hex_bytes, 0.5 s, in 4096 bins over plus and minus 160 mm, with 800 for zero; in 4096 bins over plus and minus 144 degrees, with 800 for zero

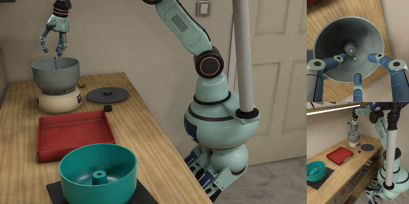R -417 334 1370, -26 97 -1, -76 -20 62, 48, tips 0 -32 147, 28 16 147, -28 16 146. Base. Camera 585, 0 38 92, 100 0 0

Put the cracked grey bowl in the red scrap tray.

7D77DB8C08007F9802AA1800800800800800800800800800800800800
